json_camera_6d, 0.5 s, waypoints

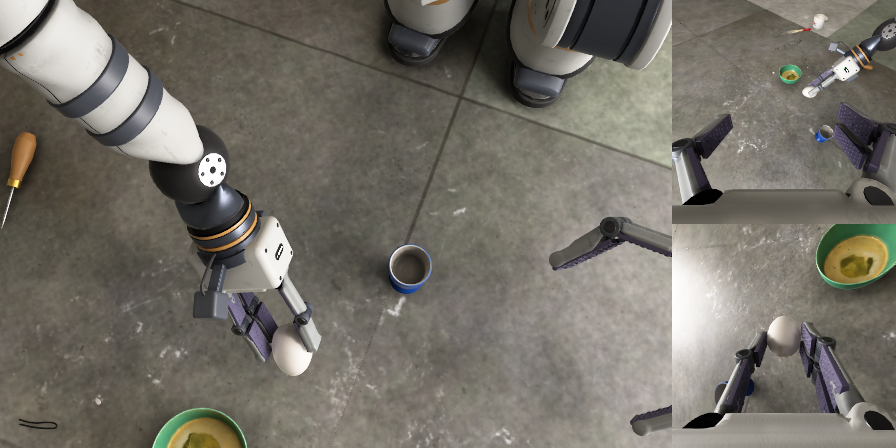R -53 118 762, 32 74 60, -91 7 40, 42. L 199 90 551, -75 43 51, -36 -90 23, 120. Camera 857, -1 -29 -96
{"right": {"position": [-0.053, 0.118, 0.762], "rotation": [-0.255, 0.673, -0.695, -0.913, 0.069, 0.403], "gripper": 0.042}, "left": {"position": [0.199, 0.090, 0.551], "rotation": [-0.558, 0.005, -0.830, -0.357, -0.904, 0.234], "gripper": 0.120}}

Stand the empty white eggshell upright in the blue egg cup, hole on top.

{"right": {"position": [-0.011, 0.076, 0.732], "rotation": [-0.639, 0.719, -0.273, -0.620, -0.272, 0.736], "gripper": 0.041}, "left": {"position": [0.199, 0.090, 0.550], "rotation": [-0.558, 0.005, -0.829, -0.357, -0.904, 0.235], "gripper": 0.120}}
